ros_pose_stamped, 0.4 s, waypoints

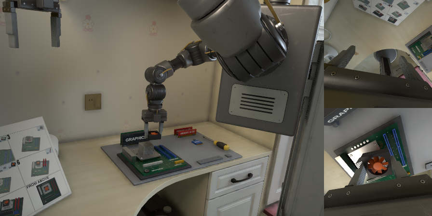R 509 -292 880, 0 0 -100, -71 -70 0, 58. L 555 309 1307, 0 0 -100, 0 -100 0, 110. Base. Camera 9 787 1351, 38 -88 -27, -91 -41 7
right_pose: {position: {x: 0.5092, y: -0.2919, z: 0.8800}, orientation: {x: 0.922, y: -0.388, z: -0.001, w: 0.002}}
right_gripper: {position: 0.0582}
left_pose: {position: {x: 0.5554, y: 0.3090, z: 1.3066}, orientation: {x: -1.000, y: 0.000, z: 0.000, w: 0.000}}
left_gripper: {position: 0.1100}
base: {forward: 0.0000, left: 0.0000, turn_left: 0.000}

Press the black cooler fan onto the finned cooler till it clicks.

right_pose: {position: {x: 0.5206, y: -0.2476, z: 0.8788}, orientation: {x: 0.957, y: -0.290, z: -0.003, w: 0.003}}
right_gripper: {position: 0.0483}
left_pose: {position: {x: 0.5557, y: 0.3094, z: 1.3064}, orientation: {x: -1.000, y: 0.000, z: 0.000, w: 0.000}}
